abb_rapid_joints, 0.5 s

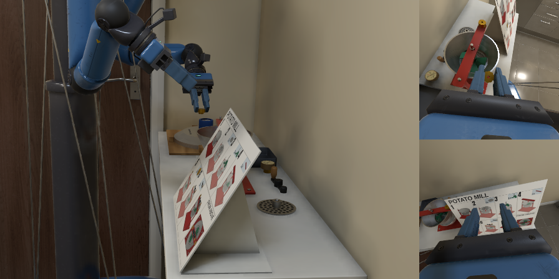R joints 44 -9 139 47 -102 133, 411 -314 363, 70 33 -64, 42 -91 0, 47. L joints 5 -39 132 44 -71 113, 295 86 223, 42 -62 -66, -83 -56 0, 23. Torso joints 830. Base. Camera 851 -1396 537, -32 91 -26, 94 34 4
T_ROB_R: MoveAbsJ [44.2,-9.3,139.3,47.2,-101.7,133.1], vmax, fine, tool0;
T_ROB_R: g_MoveTo 46.8;
T_ROB_L: MoveAbsJ [4.7,-38.6,132.1,44.0,-71.1,112.8], vmax, fine, tool0;
T_ROB_L: g_MoveTo 23.3;
Set_torso [830.5];
Set_base [0.0,0.0,0.0];

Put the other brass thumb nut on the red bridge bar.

T_ROB_L: MoveAbsJ [5.9,-41.3,134.9,30.7,-59.2,133.9], vmax, fine, tool0;
T_ROB_L: g_MoveTo 0.1;
